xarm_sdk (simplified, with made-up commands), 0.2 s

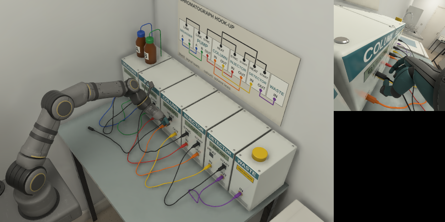R 635 -14 127, 45 -2 -89, -5 -100 0, 12, tips 14 22 90, 14 57 91, 6 37 62. Base. Camera 20 -854 1163, 44 59 -68, 79 -61 -1
arm.set_servo_cartesian([635.1, -13.8, 126.6, -180.0, -27.0, -2.8])
arm.set_gripper_position(127)
arm.move_thumb(14.2, 22.1, 90.4)
arm.move_index(14.2, 56.8, 91.5)
arm.move_middle(5.6, 36.7, 61.6)
base.move(0.0, 0.0, 0.0)

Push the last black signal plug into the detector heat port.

arm.set_servo_cartesian([626.0, -12.9, 128.7, -180.0, -27.0, -2.8])
arm.set_gripper_position(96)
arm.move_thumb(14.7, 25.6, 89.4)
arm.move_index(14.7, 52.8, 90.5)
arm.move_middle(5.6, 36.7, 61.8)
base.move(0.0, 0.1, 0.0)
